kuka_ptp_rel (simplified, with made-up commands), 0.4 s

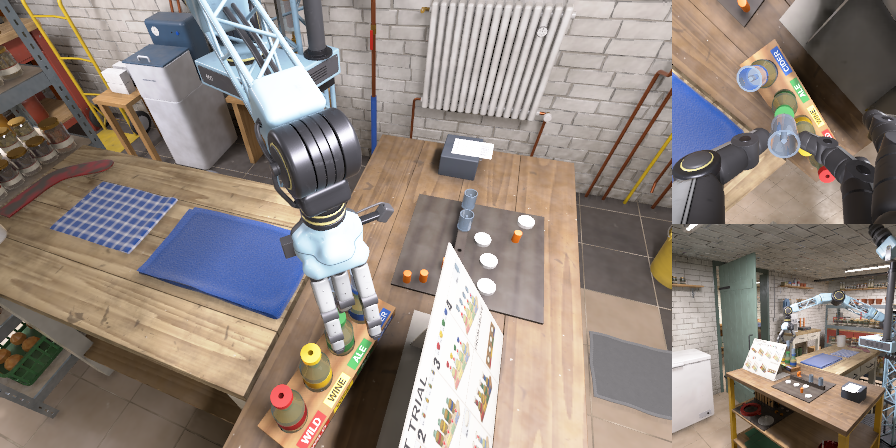R joints -48 58 25 54 -22 72 9, 515 757 251, -1 -1 -100, 50 87 -1, 27, tips 0 -27 175, 30 95 177, 0 24 178, -30 95 176. Torso joints 647. Base. Camera 742 1009 776, -47 -48 -74, -65 76 -8

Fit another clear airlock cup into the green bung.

PTP_REL {A1 0.34, A2 0.45, A3 -0.17, A4 0.00, A5 -0.02, A6 -0.46, A7 -0.42}
GRIP(12.8)
